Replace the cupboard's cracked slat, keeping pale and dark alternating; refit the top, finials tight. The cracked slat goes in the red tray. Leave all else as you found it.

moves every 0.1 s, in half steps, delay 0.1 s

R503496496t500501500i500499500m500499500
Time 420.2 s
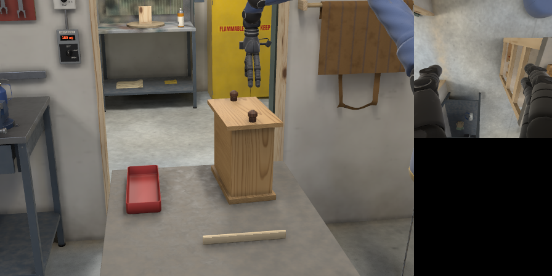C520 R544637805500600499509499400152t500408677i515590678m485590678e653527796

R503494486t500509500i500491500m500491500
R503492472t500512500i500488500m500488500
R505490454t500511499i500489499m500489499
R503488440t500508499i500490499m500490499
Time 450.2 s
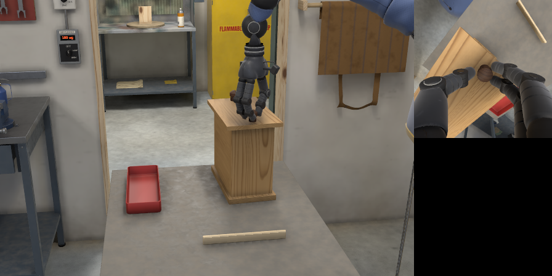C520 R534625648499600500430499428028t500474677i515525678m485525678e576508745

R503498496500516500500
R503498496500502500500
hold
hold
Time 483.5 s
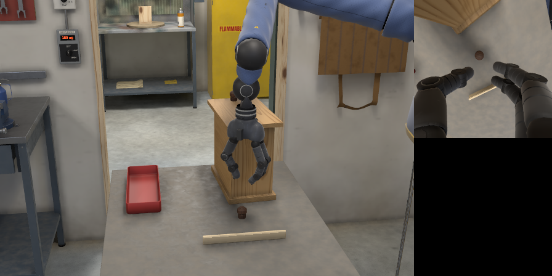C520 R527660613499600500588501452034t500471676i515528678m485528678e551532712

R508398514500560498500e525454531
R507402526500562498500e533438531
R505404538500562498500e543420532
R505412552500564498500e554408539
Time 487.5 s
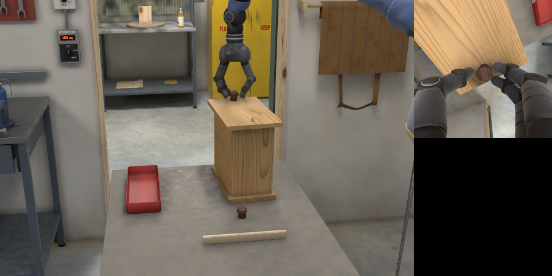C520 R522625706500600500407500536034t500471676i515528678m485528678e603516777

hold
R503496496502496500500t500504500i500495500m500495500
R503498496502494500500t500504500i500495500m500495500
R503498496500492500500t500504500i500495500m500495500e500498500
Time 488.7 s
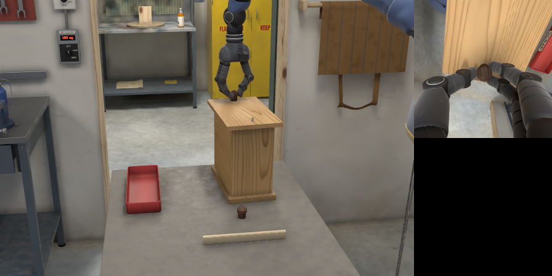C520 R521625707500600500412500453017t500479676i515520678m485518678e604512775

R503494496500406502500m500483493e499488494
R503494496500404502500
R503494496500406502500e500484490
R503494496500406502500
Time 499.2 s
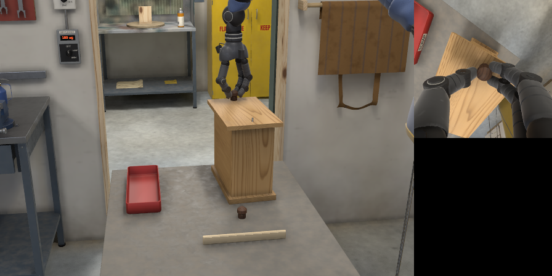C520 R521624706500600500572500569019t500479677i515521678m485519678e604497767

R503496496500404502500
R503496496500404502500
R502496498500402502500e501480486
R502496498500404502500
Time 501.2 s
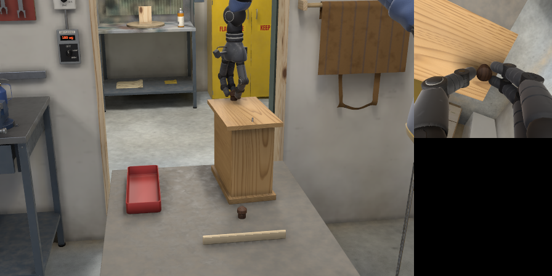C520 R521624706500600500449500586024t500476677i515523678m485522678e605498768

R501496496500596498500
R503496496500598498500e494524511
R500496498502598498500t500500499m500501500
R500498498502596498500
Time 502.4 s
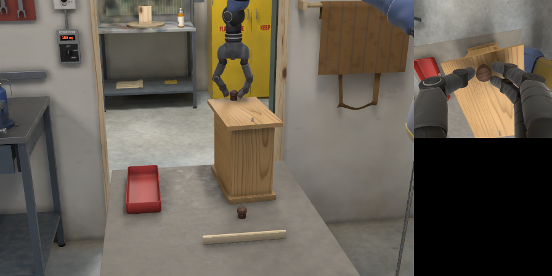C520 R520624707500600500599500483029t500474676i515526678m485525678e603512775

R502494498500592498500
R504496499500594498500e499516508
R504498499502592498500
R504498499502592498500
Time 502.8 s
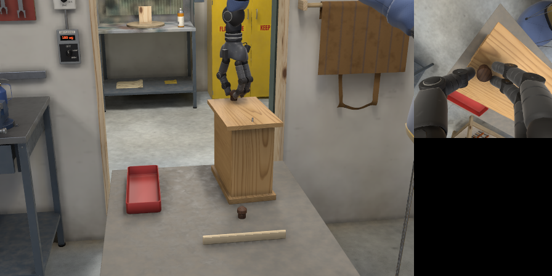C520 R521624707500600500563500423029t500474676i515526678m485525678e603515776

R504498499500592500500e500518508
R502496498500594500500
R505496497500592498500
R505498497500594498500e497514504
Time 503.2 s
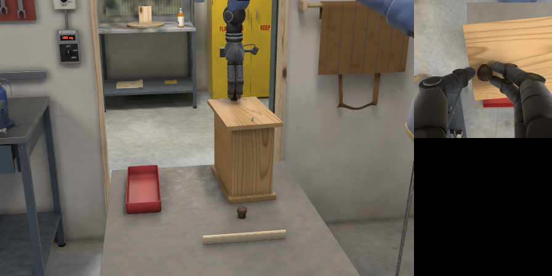C520 R521624707499600500507500400029t500474676i515526678m485525678e603518778

R503498496500594498500
R503496496500592498500
R505496497500592498500e497514504
R505498497500592498500
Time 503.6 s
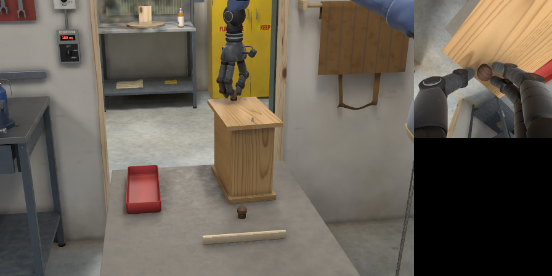C520 R521624707500600500439500420029t500474676i515526678m485525678e603521779

R503498494502592498500e498506502
R503498494502590498500e499486494
R501494494500588500500e503486496
R503496494500592500500
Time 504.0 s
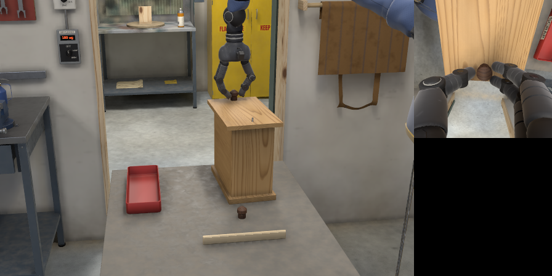C520 R521624707500600500401500487029t500474676i515526678m485525678e602520778

R504498499500588498500e499516506
R502498498500554498500
hold
hold
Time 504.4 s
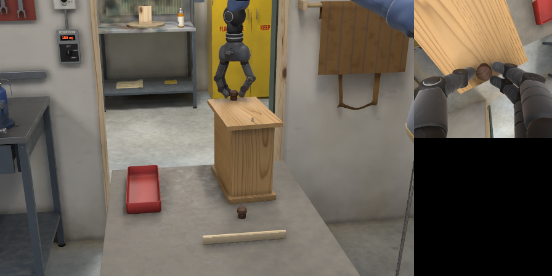C520 R521624707500600500407500537029t500474676i515526678m485525678e602521778

hold
hold
Rt500504500i500495500m500496500e502494498
R502498498500498502500m500495500e505486497
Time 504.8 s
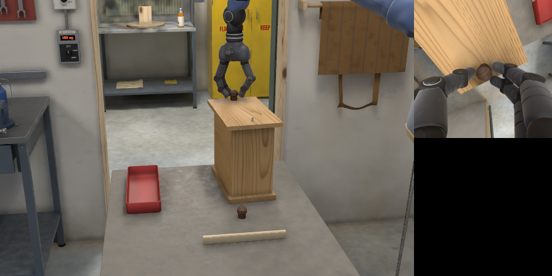C520 R521624707500600500407500536029t500474676i515526678m485525678e602521778

R501496496500496502500t500504500i500495500e505484497
R503496496500494500500t500499500i500498500m500495500e501486494
R503496496500486500500i500500499m500495500e501492496
R502496498500472500500t500503499i500497499m500499499
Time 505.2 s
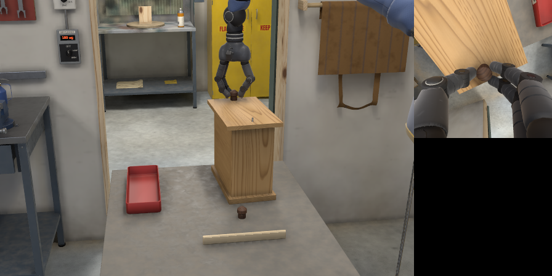C520 R521624707500600500406500534022t500476677i515522679m485520678e603517777

R502496498500446502500t500507498i500494498m500497498
R502496498500420502500t500509498i500492498m500495498e502492498
R502496498500410502500t500509497i500492498m500494498
R503496496500408502500t500509497i500491497m500493498e501490496
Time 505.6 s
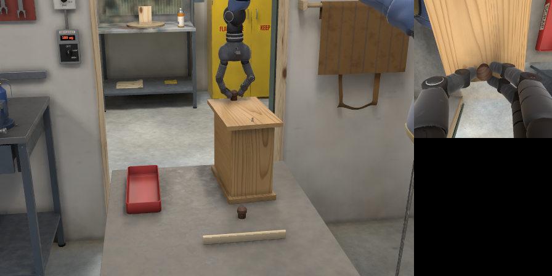C520 R521624707500600500401500486019t500478676i515521678m485519678e603515776

R502496498500406502500m500494498
R502496498500406502500e501488494
R503496496500408502500
R503496496500410502500
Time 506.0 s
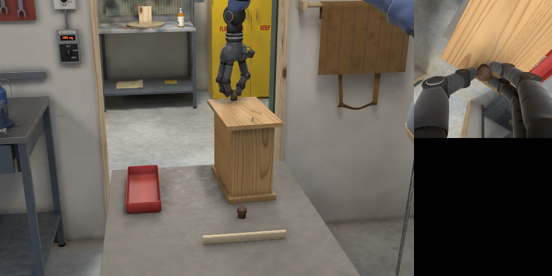C520 R521624707500600500435500424019t500478676i515520678m485519678e604512775

R503496496500414502500
R503496496502412502500
R503496496502410502500
R503496496500408502500
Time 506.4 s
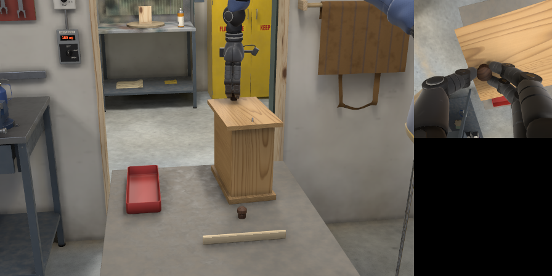C520 R521624707499600500497500400019t500478676i515520678m485519678e604510774

R503496496500408500500e499490494
R503496496500406502500
R503496496500406502500e500486492
R503496496500408502500
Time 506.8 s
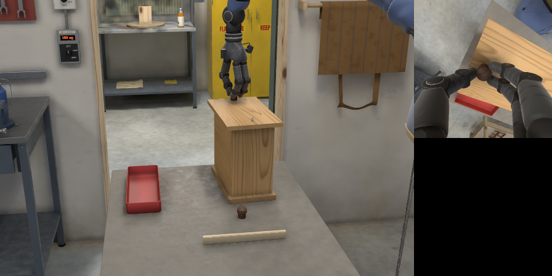C520 R520624707500600500563500422019t500478676i515520678m485519678e604507773

R503496496500406502500e500486490
R505496497500404502500
R505496497500404502500e498484487
R503496496500404502500
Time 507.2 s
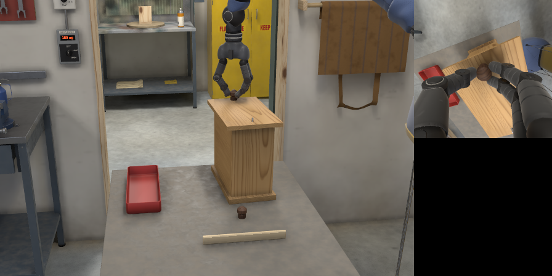C520 R520624707500600500599500484019t500478676i515520678m485518678e605503771

R503496496500404502500
R503496496500404502500e498482487
R503496496500402502500
R503496496500402502500
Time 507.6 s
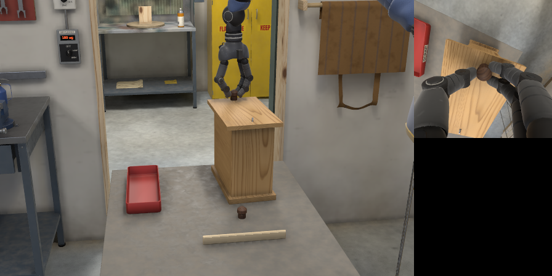C520 R521624706500600500584500555019t500478676i515520678m485518678e605499768

R503496496500404502500e501482486
R502496498500402502500
R503496496500402502500
R503496496500404502500e503482486
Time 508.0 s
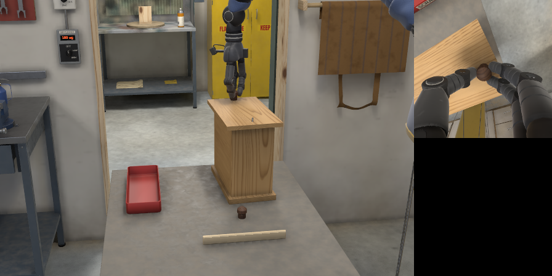C520 R521624706500600500524500597019t500478676i515520678m485518677e605494764

R502496498500404502500
R503496496500404502500e503480486
R503496496500406502500
R502496498500420502500e500496498
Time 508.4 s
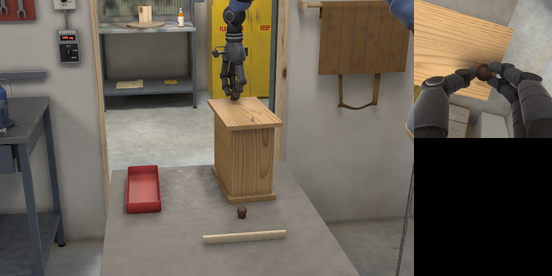C520 R521624707500600501453500588019t500478676i515520678m485518677e606489760

R503496496498454502500
hold
hold
Ri500494498m500496499
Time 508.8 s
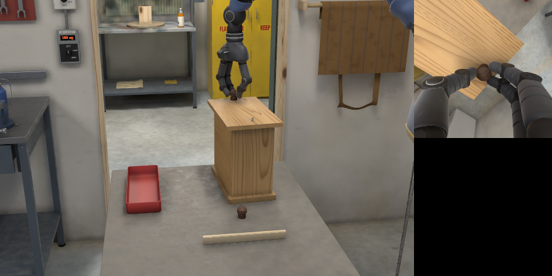C520 R521624707500600500429500570019t500478676i515520678m485518677e606488760

Rt500504499i500497500m500498500
Rt500499500i500501500m500501500e494518511
R501496496t500498500i500501500m500502500
Rt500497500i500502500m500502500
Rt500496500i500504500m500503500
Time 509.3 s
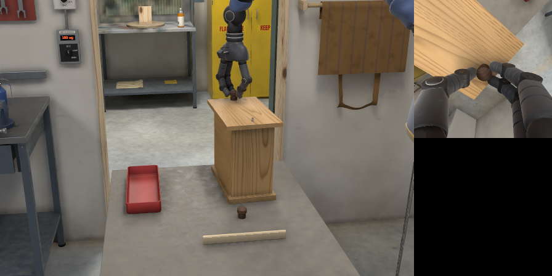C520 R521624707500600500429500571022t500476677i515521678m485520678e606489761

Rt500491500i500510500m500511500
Rt500483500i500517500m500521499
Rt500477500i500523500m500525500
Rt500475500i500526500m500526500
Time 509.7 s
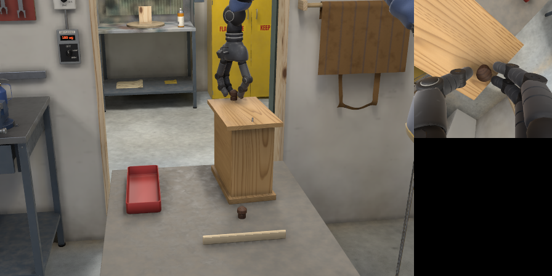C520 R521624706500600500429500571042t500466677i515531678m485531678e606489761

Rt500474500i500527500m500526500
Rt500477500i500528500m500526500
Rt500474500i500522500m500525500
Rt500476500i500522500m500524500
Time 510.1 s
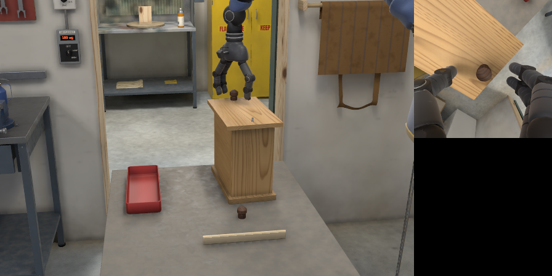C520 R521624706500600500429500571107t500434677i515564679m485564678e606489761

Rt500483499i500514500m500514500
Rt500492500i500510500m500510500
Rt500497500i500506499m500504500
Rt500498500
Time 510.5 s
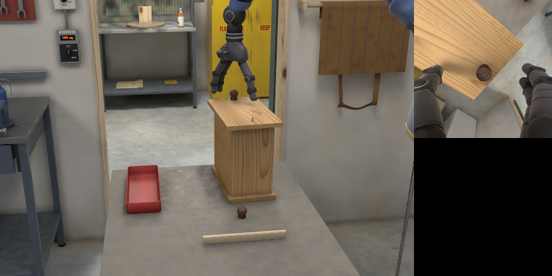C520 R521624706500600500429500571152t500410677i515587679m485588678e606489761

hold
Re497514507
Re495522513
R502490498e497522516
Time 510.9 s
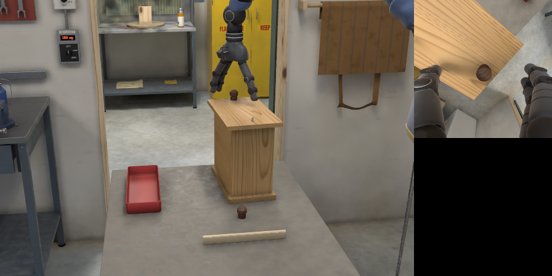C520 R521624706500600500429500571152t500408677i515590678m485591678e606490762

R502482498e499516514
R503472496e501518516
R503466496e502524521
R505450487502516500500e503524519
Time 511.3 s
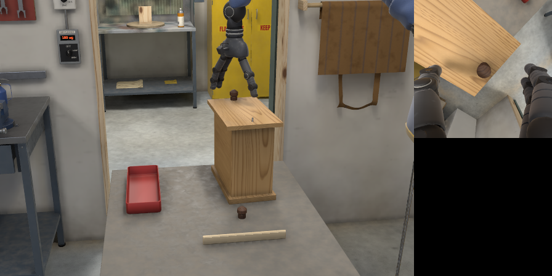C520 R521620706500600500429500571152t500408677i515590678m485591678e607493765

R507432473502538498500e503506507
R511426453500556498500e498488487
R513432431500566498500e490480476
R517446418500570498500e481484472
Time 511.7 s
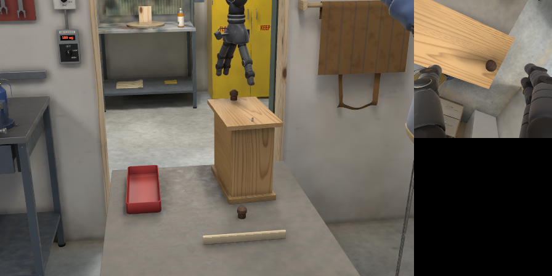C520 R522608701499600500449500586152t500408677i515590678m485591678e608493767

R518464416501570496500e478480465
R519480418501570496500e474482463
R518488416500570498500e470492466
R518498416500570498500e465504471
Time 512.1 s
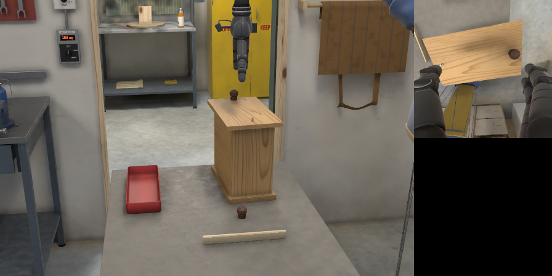C520 R527599681500600501509499600152t500408677i515590678m485591678e604488758

R520508416500570498500e460512472
R519518418500570498500e458516472
R519526420500570500500e455520471
R517538422500570500500e451528470
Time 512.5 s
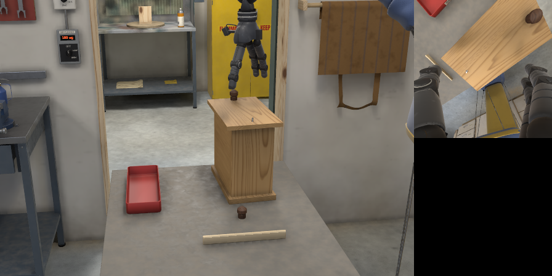C520 R530603663500600501559499581152t500408677i515590678m485591678e595489750

R516548424498570498500e447536470
R516560434498568498500e446544474
R514564448500562500500e451546479
R511558463500548500500
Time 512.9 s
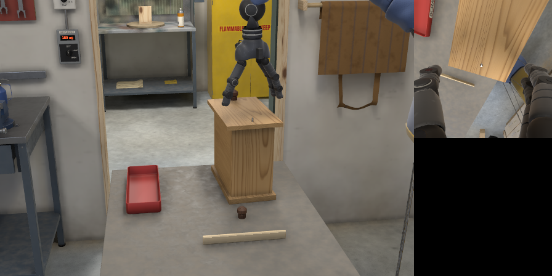C520 R533613649501600501589499546152t500408677i515590678m485591678e583495742

R506544479500532500500
R504524491500516500500
R503508496
R504498499
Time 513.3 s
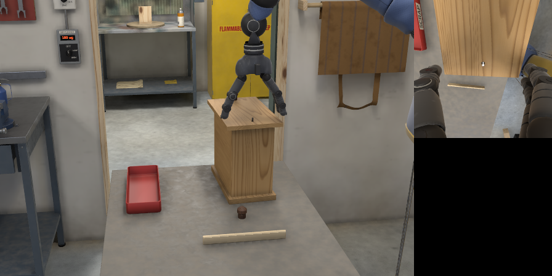C520 R534623644501600501598499521152t500408677i515590678m485591678e577502739

R504496499500500500500
hold
hold
Rt500498499i500503499m500503499
Rt500489493i500511494m500511494
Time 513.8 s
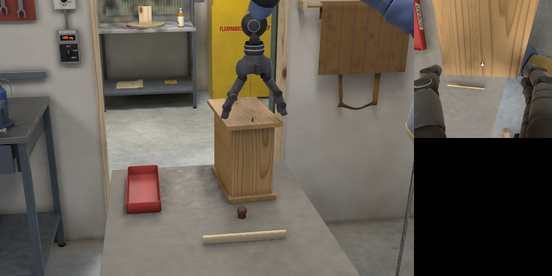C520 R534623644501600500598499521152t500408677i515590678m485591678e577502739

Rt500479486i500521488m500520488
Rt500476483i500524485m500521486
Rt500484486i500518487m500518487
hold
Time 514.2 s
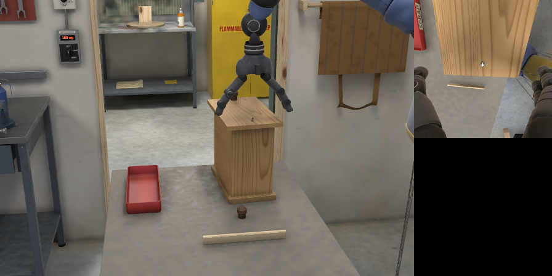C520 R534623645501600500598499521152t500386662i515612665m485611666e577502739

hold
hold
R501514496t500501501i500498501m500499500
R501530496t500505505i500494503m500494503
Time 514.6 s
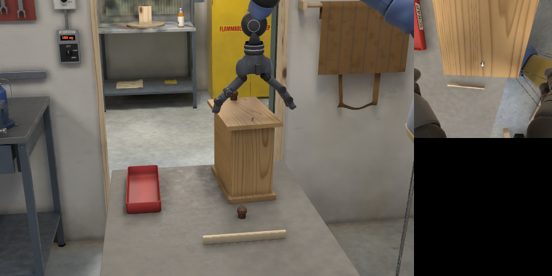C520 R534623645501600500598499521152t500381656i515617661m485618660e577502739

R501538496i500494503
R500536498t500504504i500495504m500495503e489522504
R504532499t500504504i500496503m500495503e491520504
R505524497t500501501i500498501m500499501e493518507
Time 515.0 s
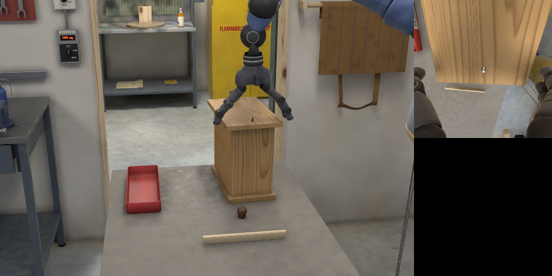C520 R534632644501600500598499521152t500386662i515611665m485612664e574506739

R503512496t500505504i500495503m500496503e495512503
R502502498t500502501i500498501m500498501
R502498498t500505503i500497502m500496502
Rt500500501i500502499m500499500
Rt500502502i500498502m500497503
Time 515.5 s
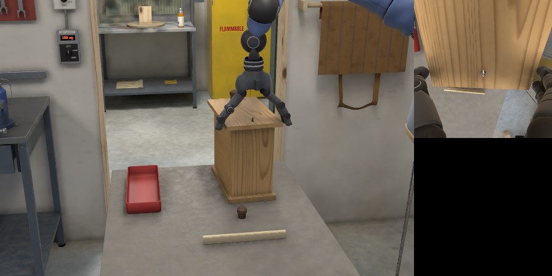C520 R534635644501600500598499521152t500390665i515607667m485608666e573508739

Rt500510508i500490508m500490508
Rt500512508i500488508m500489508
Rt500505502i500497501m500497501
Rt500510504i500493502m500493502
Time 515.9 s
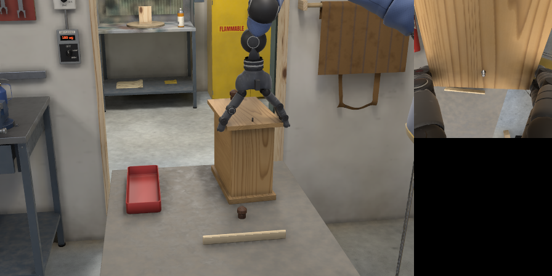C520 R534635644501600500598499521152t500397670i515602672m485602672e573508739

Rt500520508i500486505m500486505
Rt500525510i500481508m500481508
Ri500481508
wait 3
R503494496
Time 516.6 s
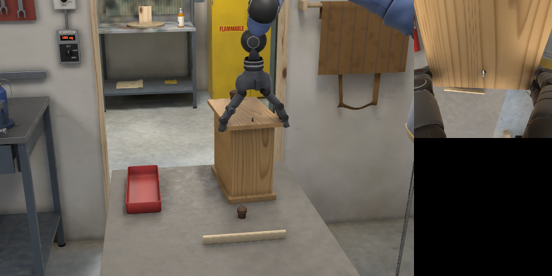C520 R534635644501600500598499521152t500400671i515600672m485600671e573508739

R503490496
R503490496
R502492498
hold
